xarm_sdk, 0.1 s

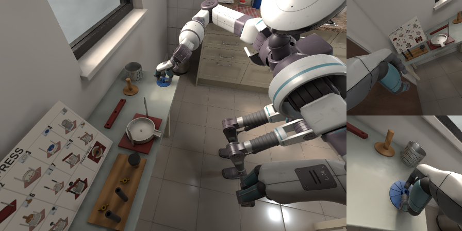R 654 -252 6, 0 0 -100, 93 -36 0, 9, tips 24 36 132, 26 77 134, 8 54 88. L 385 543 331, 0 0 -100, -100 0 0, 28, tips 21 -34 153, 30 -82 155, 6 -82 154. Base. Camera 587 640 715, -1 -64 -77, -100 -2 2
right.set_servo_cartesian([653.9, -251.7, 6.4, -180.0, 0.1, 69.1])
right.set_gripper_position(63)
right.move_thumb(24.4, 36.4, 132.5)
right.move_index(26.4, 77.1, 134.4)
right.move_middle(8.3, 53.9, 88.2)
left.set_servo_cartesian([385.4, 542.7, 331.2, 180.0, 0.0, -90.0])
left.set_gripper_position(202)
left.move_thumb(21.5, -33.5, 152.9)
left.move_index(29.6, -81.9, 154.6)
left.move_middle(5.8, -82.5, 154.3)
base.move(0.0, 0.0, 0.0)

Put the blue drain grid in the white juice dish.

right.set_servo_cartesian([653.9, -251.7, 15.4, -180.0, 0.2, 69.1])
right.set_gripper_position(0)
right.move_thumb(25.4, 45.9, 129.4)
right.move_index(28.4, 67.6, 131.2)
right.move_middle(8.3, 53.9, 85.0)
left.set_servo_cartesian([385.5, 542.9, 331.3, 180.0, 0.0, -90.0])
left.set_gripper_position(201)
left.move_thumb(21.7, -34.2, 153.1)
left.move_index(29.6, -82.1, 154.6)
left.move_middle(6.0, -81.9, 154.1)
base.move(0.1, -0.1, 0.0)
